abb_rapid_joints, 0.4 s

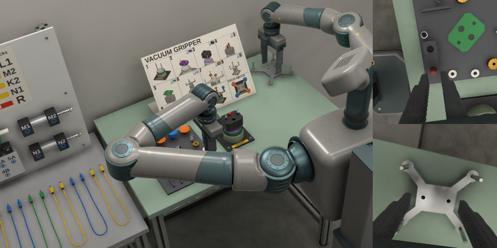R joints 99 12 -113 45 -68 82 -69, 801 -153 41, 0 0 -100, -99 -16 0, 86. L joints 106 67 -96 139 100 -91 -12, 401 310 83, 1 0 -100, 99 10 0, 22. Torso joints 617. Base. Camera -774 725 1355, 71 -21 -67, -37 -92 -11
T_ROB_R: MoveAbsJ [99.3,11.6,-113.1,45.1,-68.3,81.8,-69.4], vmax, fine, tool0;
T_ROB_R: g_MoveTo 85.7;
T_ROB_L: MoveAbsJ [105.6,66.6,-95.9,139.3,100.0,-90.7,-11.7], vmax, fine, tool0;
T_ROB_L: g_MoveTo 21.7;
Set_torso [616.7];
Set_base [0.0,0.0,0.0];

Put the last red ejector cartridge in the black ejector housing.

T_ROB_L: MoveAbsJ [104.4,67.3,-96.5,139.9,98.4,-90.3,-11.8], vmax, fine, tool0;
Set_base [0.0,-0.1,0.0];
